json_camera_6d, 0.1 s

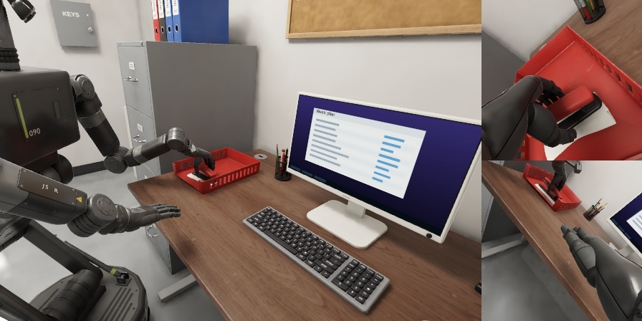R -260 214 720, 8 82 57, 45 -54 71, 29, tips 56 104 75, 27 143 97, 4 153 102, -18 145 97, -40 123 85. L -166 53 1178, 5 88 46, -75 34 -57, 57, tips 15 -11 125, 22 -83 126, 3 -83 125, -13 -83 122, -27 -84 109. Camera 1285, 2 -92 -39
{"right": {"position": [-0.260, 0.214, 0.720], "rotation": [-0.891, -0.197, 0.409, 0.447, -0.538, 0.715], "gripper": 0.029, "thumb": [0.056, 0.104, 0.075], "index": [0.027, 0.143, 0.097], "middle": [0.004, 0.153, 0.102], "ring": [-0.018, 0.145, 0.097], "little": [-0.040, 0.123, 0.085]}, "left": {"position": [-0.166, 0.053, 1.178], "rotation": [0.663, 0.315, -0.679, -0.746, 0.343, -0.570], "gripper": 0.057, "thumb": [0.015, -0.011, 0.125], "index": [0.022, -0.083, 0.126], "middle": [0.003, -0.083, 0.125], "ring": [-0.013, -0.083, 0.122], "little": [-0.027, -0.084, 0.109]}}

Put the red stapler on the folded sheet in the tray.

{"right": {"position": [-0.260, 0.214, 0.720], "rotation": [-0.891, -0.196, 0.410, 0.447, -0.537, 0.715], "gripper": 0.029, "thumb": [0.056, 0.104, 0.075], "index": [0.027, 0.143, 0.096], "middle": [0.004, 0.153, 0.102], "ring": [-0.018, 0.145, 0.097], "little": [-0.040, 0.123, 0.086]}, "left": {"position": [-0.166, 0.051, 1.177], "rotation": [0.663, 0.315, -0.679, -0.746, 0.343, -0.571], "gripper": 0.058, "thumb": [0.015, -0.010, 0.125], "index": [0.022, -0.084, 0.126], "middle": [0.003, -0.083, 0.125], "ring": [-0.013, -0.084, 0.121], "little": [-0.027, -0.086, 0.109]}}
